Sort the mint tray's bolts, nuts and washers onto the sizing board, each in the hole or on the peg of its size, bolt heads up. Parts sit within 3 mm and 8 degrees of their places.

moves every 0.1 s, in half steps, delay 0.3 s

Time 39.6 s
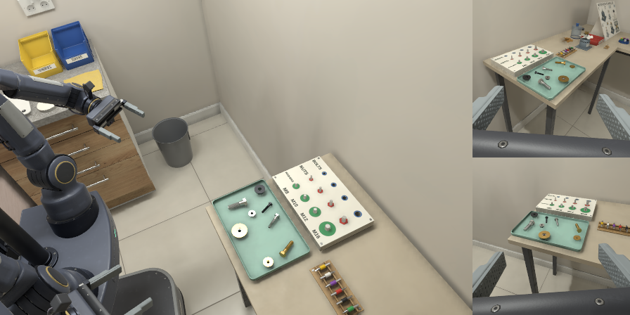C549 R423694329565534568574494433110e340623327 L396694456585526454452502412110e319622435

hold
B505500497
B516501490
B531501481
L507502502 B545501473
B554501468
B556501466
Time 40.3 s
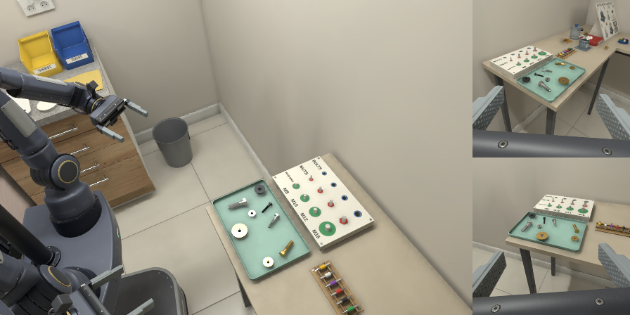C549 R425694328566534567572494431110e342623328 L400693456584526453451502413110e322622436

B553501468
B546501472
B535501479
B518501489
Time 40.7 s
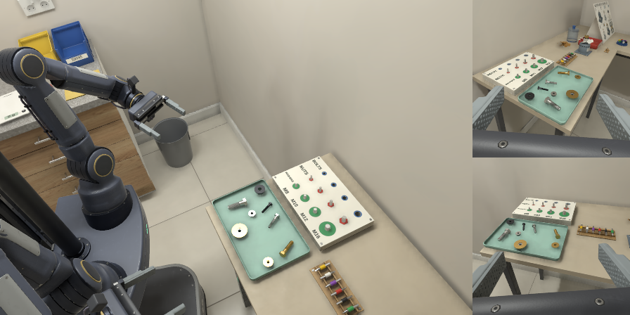C549 R442695327571534561566494426110e359623332 L428694455580526446443502418110e349622442

hold
hold
hold
hold
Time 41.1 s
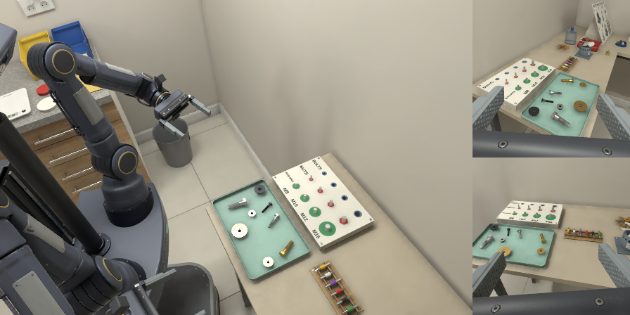C549 R454695324575534556562494421110e370623335 L448694453576526441438502421110e368622445

L513510497499500508460
L522524494500500518460
L532546488501500528460
L537564481501498534500
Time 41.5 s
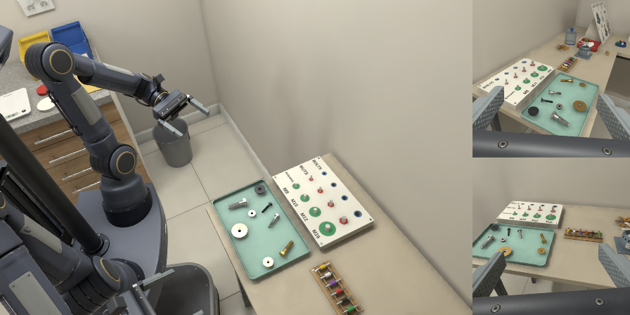C549 R453694324575534556562494421110e370623335 L447694453576526441438501421110e368622445

L538574477503498537463
L537578473508498536500
L536584465510498536500
L534588460512496535500
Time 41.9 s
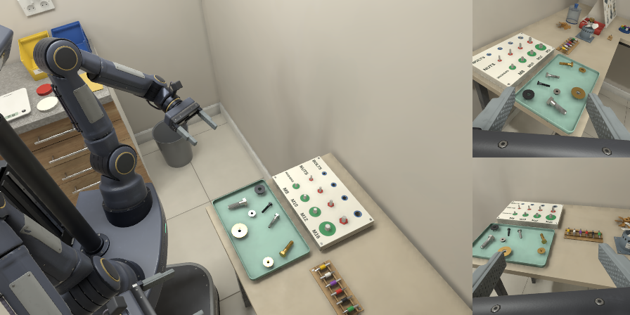C549 R453694324575534556562494421110e370623335 L455705450569542441440488421077e371623451

L534586454516496531500
L532584448519494528500
L531578441521492524500
L529568437523492517500
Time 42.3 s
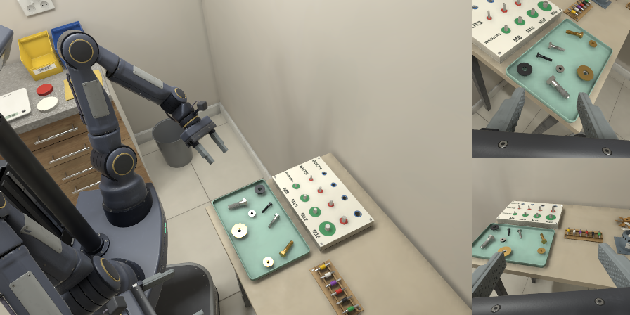C549 R453694324575534556562494421110e370623335 L463724442556563446445479419061e379626463

L528554432522492510500
L524540433520490504500
L523532429517488498500
L524524418515484492500
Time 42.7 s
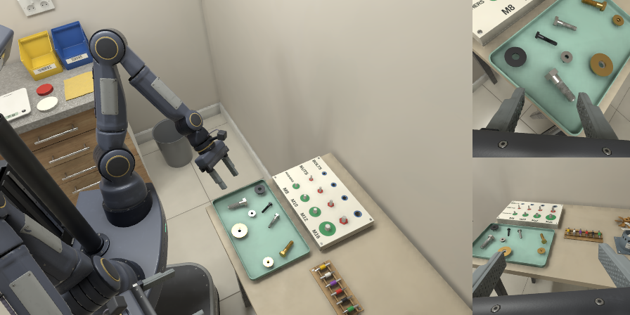C549 R453694324575534556562494421110e370623335 L470740429547579460453484413061e396631472

L521516406512480487500e589518440
L513504403505476482500e582522433
L507496411501476480500e574526435
L500500436498480483500e560528447
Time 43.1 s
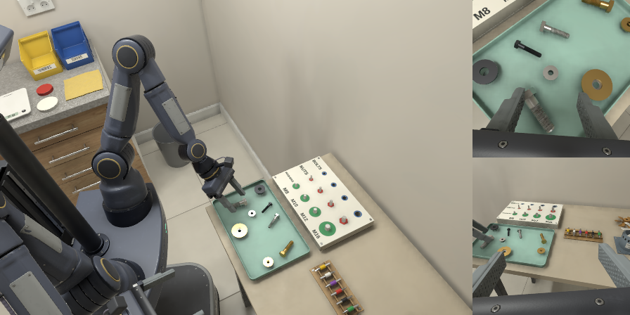C549 R453695324575534556561494421110e370623335 L475747412552582475462496408061e415634463

L497504463497486487500e542524463
L497504484
hold
hold
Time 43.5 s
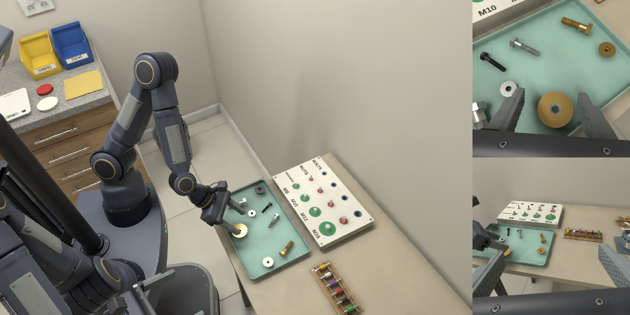C549 R453695323575534556562494421110e370623335 L477747396565574485477500403061e431639449

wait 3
L497498503
hold
L498498501
hold
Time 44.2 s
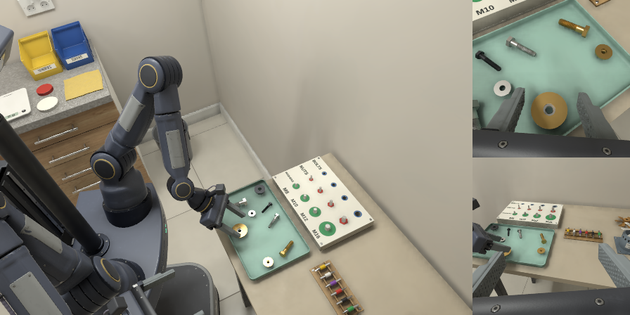C549 R453695323575534556562494421110e370623335 L477748394566573485478500402061e434640447

hold
L497514500
L497528500
L497532500
L497526500
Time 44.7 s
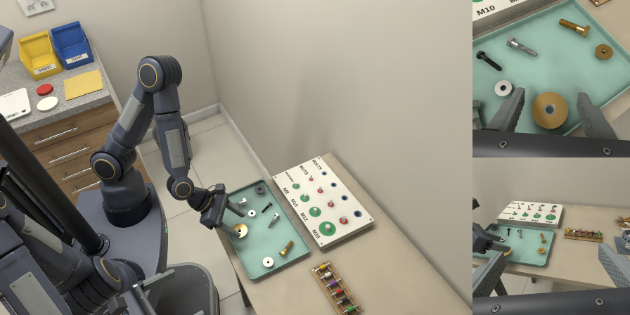C549 R453695323575534556562494421110e370623335 L477748394567573485478500402061e433640447

L497516500
L498506501
hold
hold
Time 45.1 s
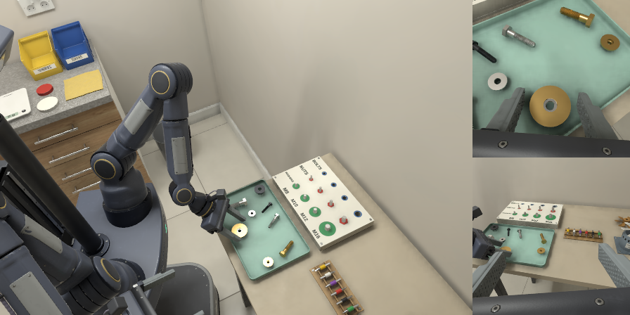C549 R453695323575534556562494421110e370623335 L476754394566573485478500402061e440645446

L497498500500500500460
L497498500500500500460
L498498501500500500460
hold
L498498501500500500460
L497498500500500500490
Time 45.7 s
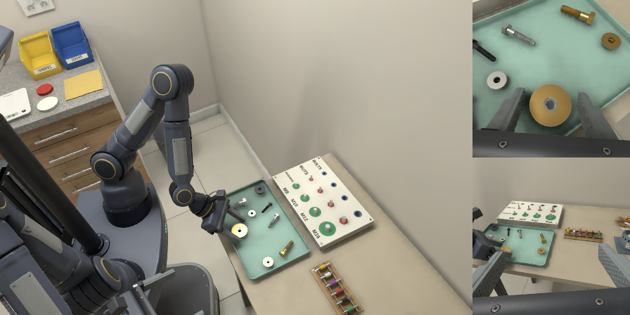C549 R453695323575534556562494421110e370623335 L476755394566573485478500402054e441646446

L500494500500500500490
L510474499499502498490
L526454499
R496498501 L558456497500504500500
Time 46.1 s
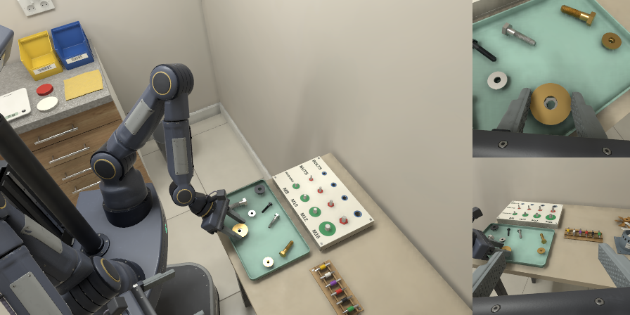C549 R453695323575534556562494421110e370623335 L476754394566573485478500402047e440646446

L591468494500504500500
L607478494500506500500
L608484493500508500500
L607486494500508500500
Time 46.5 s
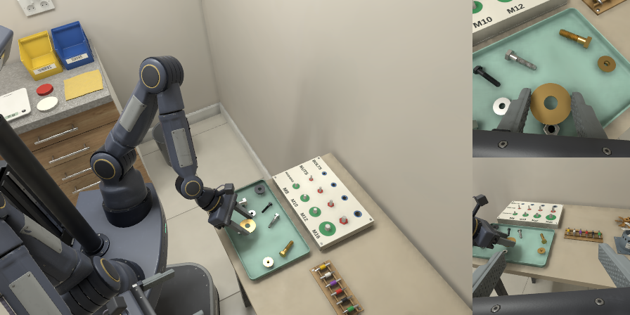C549 R453694324575534556562494421110e370623335 L486747394566573484476500403047e435641448

L604488494500508500500
L600488495500508497500
L590490496500508497500
L594490495e536534490
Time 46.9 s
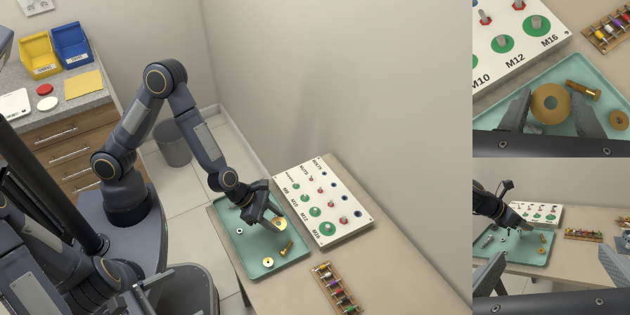C549 R453694324575534556562494421110e370623335 L510744392565574480471500404047e437643445

L598488493500506500500e551560527
L587500498500506500500e552570537
L565512498
L538514498
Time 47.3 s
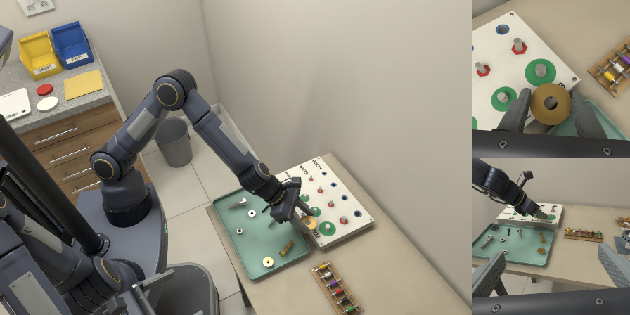C549 R453694323575534556562494421110e370623335 L531742391564573477467500406047e443648440

L513508499
hold
hold
hold
